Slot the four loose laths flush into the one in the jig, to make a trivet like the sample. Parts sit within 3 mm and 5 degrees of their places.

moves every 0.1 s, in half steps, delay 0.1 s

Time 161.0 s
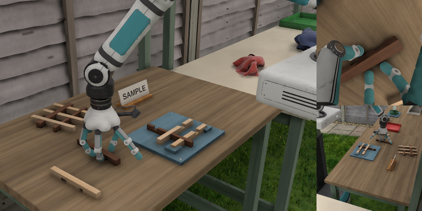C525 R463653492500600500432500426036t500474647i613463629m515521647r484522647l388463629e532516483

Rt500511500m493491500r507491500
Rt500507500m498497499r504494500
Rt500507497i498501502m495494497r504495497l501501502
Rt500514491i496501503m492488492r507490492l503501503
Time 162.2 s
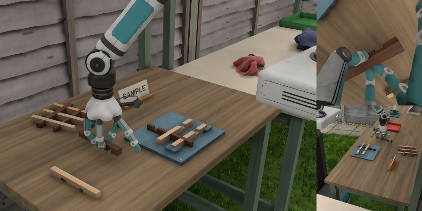C525 R466643494500600500433500426015t500484646i599468639m507514645r493514645l400468639e538504485

R588476545i493502504r504483491l507502504
R600490551500498500500i493502504m496481489l507502504
R601496552
R601496552500498500500
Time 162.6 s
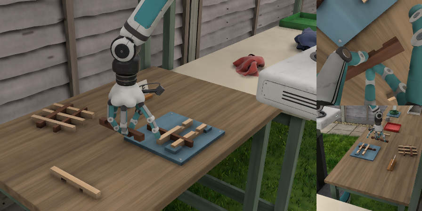C525 R488639505499600500434500425015t500483646i591470644m507513645r493513645l409470644e546493490

R602498554i498501501m497481490r502483491
R604498553502498499500
R602500551502498499500
R600504551500498500500
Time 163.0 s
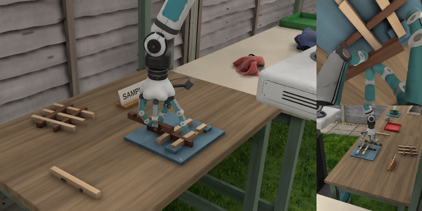C525 R510639516499600500435500424015t500483646i589471645m507513645r492513645l410471645e555486498

R593510548500498500500m498481490r501483492
R577514540
R556516528502498499500
R535514517m499481490
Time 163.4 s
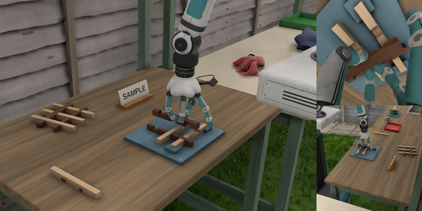C525 R525642524499600500436499423015t500483646i589471645m507513645r492513645l410471645e560485505

R518510507
R507506502
Rt500523485m500481491r500483492
R503498500
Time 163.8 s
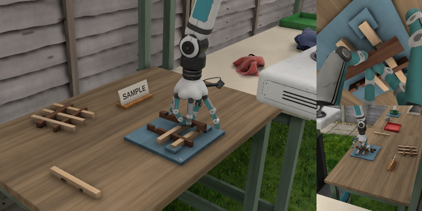C525 R528644526500600500436500423015t500483646i589471645m507512645r492513645l410471645e560486507

hold
Rm501481491r499483492
R502500499
R502506499
R502510499503500500500m501481491r498483493
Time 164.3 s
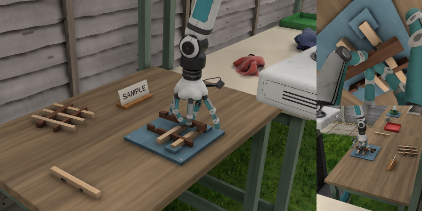C525 R528645525500600500436500423015t500483646i589471645m508512645r492513645l410471645e559486507

R503510500
R504508499
R503508500
R503510500m503481491r497483492
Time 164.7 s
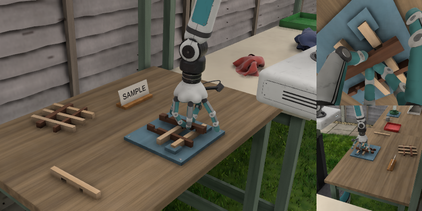C525 R528647525500600502436501423015t500483646i589471645m508512645r492513645l410471645e558488507

R503510500
R503508500
R503506500t500524484r496483493
R503506500
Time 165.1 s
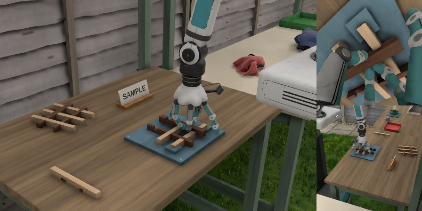C525 R528649526500600502436501423015t500483646i589471645m508512645r492512645l410471645e556490508

R503506500
R503504500m504481492r495483493
hold
hold
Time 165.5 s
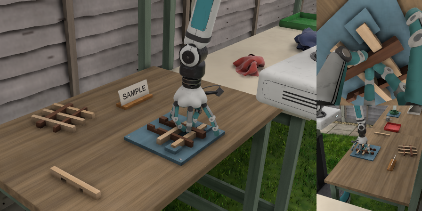C525 R528650526500600502436501423015t500483646i589471645m508512645r492512645l410471645e556491508

hold
Rt500511492m502493497r498495498
Rt500492498m500499500r500499500
Rm500499500
Rt500492498r500499500
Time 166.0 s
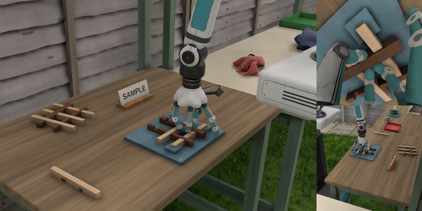C525 R528650525500600502436501423020t500476644i589471645m508513646r492513645l410471645e556491508

Rt500489500m501499500
Rt500490502
Rt500494503
hold
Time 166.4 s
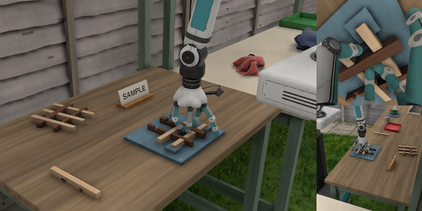C525 R528650525500600502436501423027t500466646i589471645m508513646r492513645l410471645e556491508

hold
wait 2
R500490497t500503500i524492484m502500501r498502501l477493484
R498482494t500507500
R499478496t500509500
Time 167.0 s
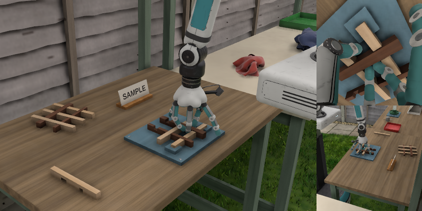C525 R528648525500600502436501423026t500471646i609465632m509513647r490514646l391465633e556489507

R500476497t500510500
R496468495t500508500m501501500
R489462488t500504498i499500500m498497497r503495498l501500501
R470460473t500501500i500500499m501501500r500499500l499500499
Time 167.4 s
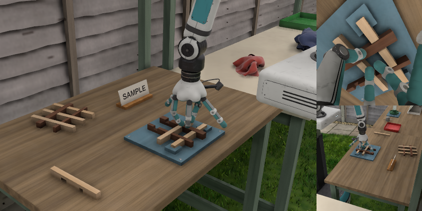C525 R525641523500600502436501423018t500479645i611464630m509512645r491513645l388464630e559485504

R450464455t500503501i501500499r499500501
R431476437497498500500t500503499i501500500m499498499r501499499l500500501
R415488426t500510495i498501502m494493496r505493496l504501504
R411496419t500501500i500500501m500501500r500501500l500499500
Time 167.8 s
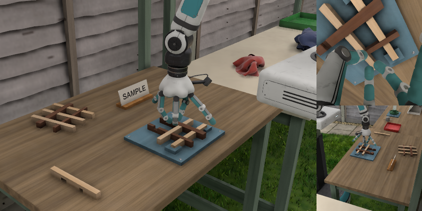C525 R509637509500600501437501422009t500486643i611464630m507509644r493510644l389464631e556484494

R409498418r498503502l500500499
R411498419498498501500l498499498
R411498419
R409496421m501501501
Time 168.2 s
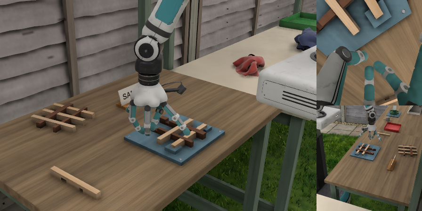C525 R488637491500600501438501422018t500483646i612464629m510514646r490514646l387463629e548490484

R408496419
R409498418498498501500
R411500419
R409502421
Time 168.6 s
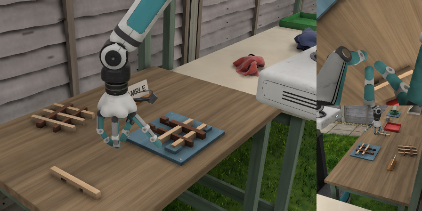C525 R467637474500600501438501421019t500482646i612464629m510514647r490514646l387463629e540500474

R412504421498498501500
R419506428
R432506438
R454504457
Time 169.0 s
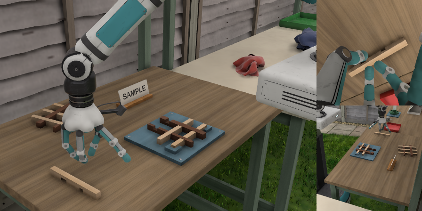C525 R450639459501600500439501421019t500482646i612464629m510514647r490514646l387463629e533514467

R473502473
R489500488
hold
hold
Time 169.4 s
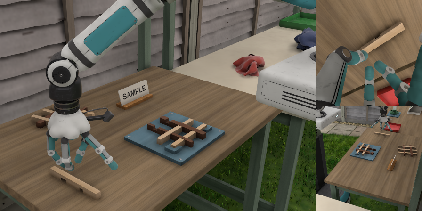C525 R448640457500600500439500421019t500482646i612464629m510514647r490514646l387463629e531518465

hold
R503512500t500496500m502503500r497503500
R503530500t500493500m504506500r495506500
R503546500t500491500m505507500r494508500
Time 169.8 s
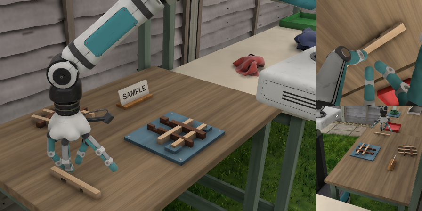C525 R447644457500600500439500421028t500477646i612464629m512518646r487517646l387463629e530520465

R503550500
R503542500
R503530500
R503516500m501501500
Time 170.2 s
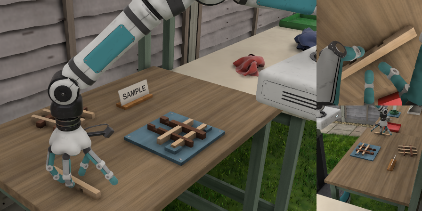C525 R447652457500600500439500421038t500473646i612464629m515521647r484522646l387463629e529527465

hold
hold
hold
R504498499500498500500t500503500m498497500r502497500
Rt500506500m496494500r504495500
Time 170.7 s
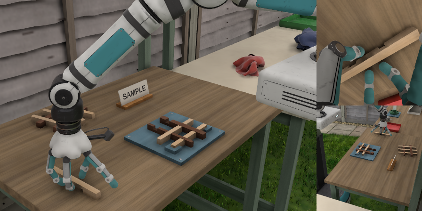C525 R448653457500600500440500420036t500474646i612464629m515521647r484521647l387463629e528528465

Rt500509500m494492500r506492500
R503496500t500511500m493491500r507491500
Rt500511500m494491500r507491500
Rt500505497i499500501m496495497r504495497
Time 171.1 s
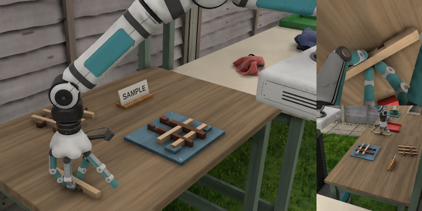C525 R448653457500600500440500420016t500484647i612464629m509513648r491513648l387463629e528528465

Rt500512492i495501504m493490492r506490493l503501503
Rt500519486i494502505m490485487r509485488l506502505
R503492500t500520486i494502505m491485489l507503506
R503480500t500520486i494502505l506502505
